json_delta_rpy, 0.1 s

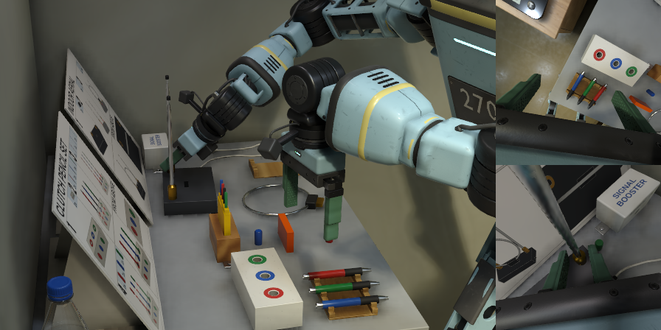R 479 -587 57, 44 -55 -71, -77 -64 2, 31. L 485 19 211, 0 0 -100, 0 -100 0, 110. Base. Camera 1068 978 795, -41 -82 -41, -90 45 0

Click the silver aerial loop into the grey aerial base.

{"right": {"position": {"x": -7.1, "y": 6.1, "z": 6.5}, "rotation": {"roll": 0.3, "pitch": 0.5, "yaw": 0.5}}}
